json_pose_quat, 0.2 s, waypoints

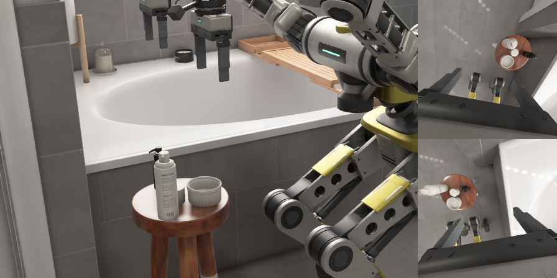R 457 -322 876, 0 0 -100, 0 -100 0, 110. L 461 70 884, 0 0 -100, 0 -100 0, 110. Camera 960 1260 1227, -35 -86 -36, -92 39 -4
{"right": {"position": [0.457, -0.322, 0.876], "rotation": [0.000, -1.000, 0.000, 0.000], "gripper": 0.110}, "left": {"position": [0.461, 0.070, 0.884], "rotation": [0.000, -1.000, 0.000, 0.000], "gripper": 0.110}}

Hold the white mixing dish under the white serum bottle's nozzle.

{"right": {"position": [0.457, -0.322, 0.866]}, "left": {"position": [0.461, 0.070, 0.874]}}
